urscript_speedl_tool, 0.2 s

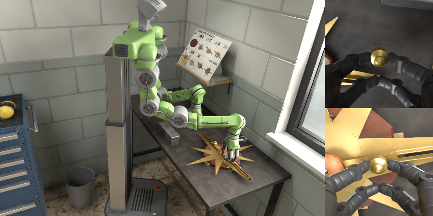R 429 987 1224, -1 100 0, 32 0 -95, 20, tips 18 -19 147, 18 18 147, -18 6 143, -18 -6 143. L 244 938 1468, 0 100 0, -50 0 86, 18, tips 18 17 146, 18 -17 146, -18 -5 142, -18 6 142. Base. Camera 1864, 2 48 88, 100 -5 0

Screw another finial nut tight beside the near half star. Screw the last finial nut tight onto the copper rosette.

speedl(in_tool([0.008, -0.034, -0.003, -0.01, 0.03, 2.12]), a=5) # right
rq_move(245) # right
set_thumb([0.000, 0.021, -0.011]) # right
set_index([0.000, -0.029, -0.019]) # right
set_middle([0.000, -0.030, -0.016]) # right
set_ring([0.000, 0.026, -0.020]) # right
speedl(in_tool([0.000, 0.000, 0.000, 0.00, 0.00, 0.00]), a=5) # left
rq_move(249) # left
set_thumb([0.000, 0.000, 0.000]) # left
set_index([0.000, 0.000, 0.000]) # left
set_middle([0.000, 0.000, 0.000]) # left
set_ring([0.000, 0.000, 0.000]) # left
set_base([0.000, 0.000, 0.00])
